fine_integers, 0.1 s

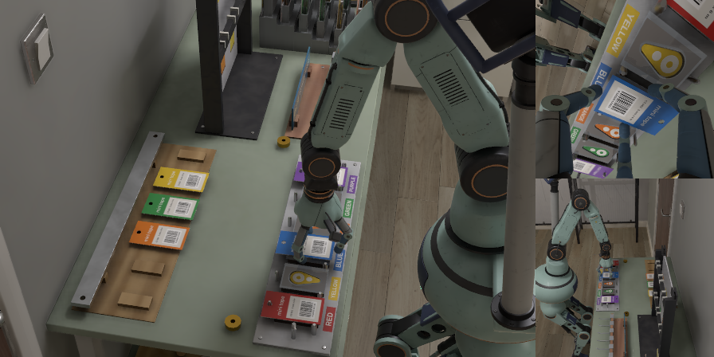R 277 41 846, -1 0 -100, 100 0 -1, 74, tips 0 -44 147, 39 22 147, -40 23 147. Base. Camera 152 1195 2121, 14 -72 -68, -98 -19 0
27706,4066,84560,-22194,-22163,132,7423,0,-4420,14668,3950,2244,14674,-3976,2257,14693,0,0,0

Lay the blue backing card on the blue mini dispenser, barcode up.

27707,4066,84160,-22198,-22168,117,7199,0,-4404,14667,3790,2202,14669,-3815,2213,14688,23,-25,1
